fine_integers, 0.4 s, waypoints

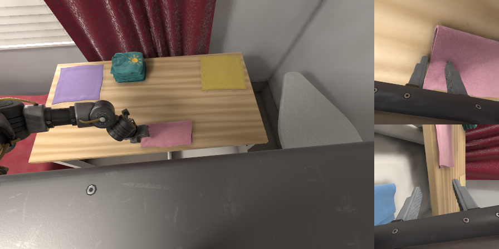R 213 -83 906, 89 22 -41, 39 13 91, 56. L 400 177 873, 21 -15 -97, 0 -99 16, 32. Base. Camera 109 -6 1616, 40 -4 -91, -9 -100 0
21282,-8341,90564,13130,17421,10951,5561,39978,17685,87255,29700,292,3124,3204,0,0,0

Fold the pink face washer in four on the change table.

21281,-8328,90568,13128,17421,10951,5561,40000,17754,86439,29695,225,3108,2823,7,-5,-4
